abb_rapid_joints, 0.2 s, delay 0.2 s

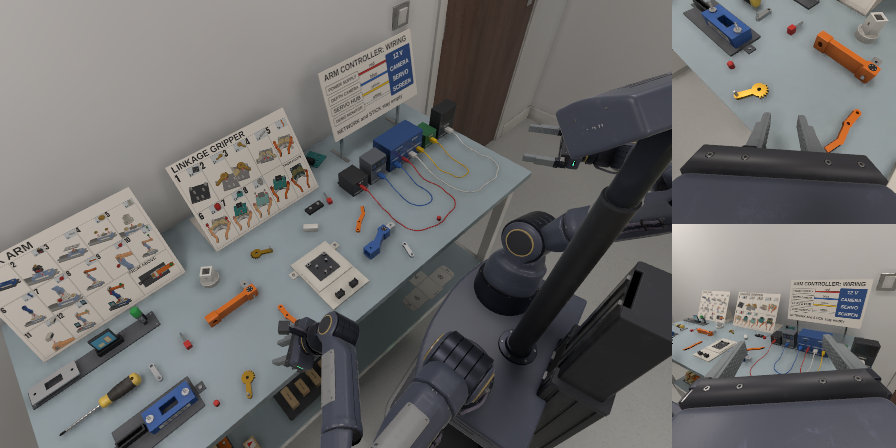R joints 15 -46 -64 122 42 76 62, 171 -421 298, 97 24 -7, 24 -97 7, 110. L joints 82 56 86 135 55 -75 89, 428 361 64, 61 32 -72, 47 -89 0, 38. Torso joints 498. Base. Camera 37 556 1007, 43 -49 -76, -80 -60 -6
T_ROB_R: MoveAbsJ [15.4,-46.0,-64.2,122.5,42.2,76.3,62.0], vmax, fine, tool0;
T_ROB_R: g_MoveTo 110.0;
T_ROB_L: MoveAbsJ [82.2,55.9,86.5,135.2,54.8,-74.6,89.2], vmax, fine, tool0;
T_ROB_L: g_MoveTo 37.5;
Set_torso [498.3];
Set_base [0.0,0.0,0.0];

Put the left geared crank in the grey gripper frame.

T_ROB_L: MoveAbsJ [83.1,55.1,89.2,135.0,57.3,-74.9,87.7], vmax, fine, tool0;
Set_base [0.0,-0.2,0.0];
